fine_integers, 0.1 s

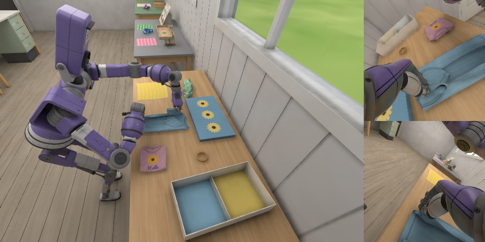R 374 50 41, 0 15 -99, 0 99 15, 0, tips 13 47 121, 24 51 125, 4 56 126, -13 49 122. L 619 31 87, 0 21 -98, -6 98 21, 0, tips 15 -40 125, 21 -53 126, 2 -49 126, -13 -47 122. Base. Camera 472 -837 841, 16 70 -70, 98 -19 4
37418,5006,4078,40,-31289,-2395,0,1329,4722,12137,2365,5113,12487,392,5575,12594,-1284,4899,12167,61907,3104,8705,-944,31150,3338,0,1484,-4023,12524,2074,-5342,12650,224,-4874,12554,-1264,-4686,12193,0,0,0

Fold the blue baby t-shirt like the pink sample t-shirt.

37352,4531,3983,37,-31237,-2695,0,1842,6903,10975,1924,3683,11772,472,4556,12113,-1278,4953,12153,61877,1455,8311,-857,31144,3603,0,1875,-7432,10875,1906,-3195,11700,475,-3950,12035,-1264,-4679,12193,1,1,0
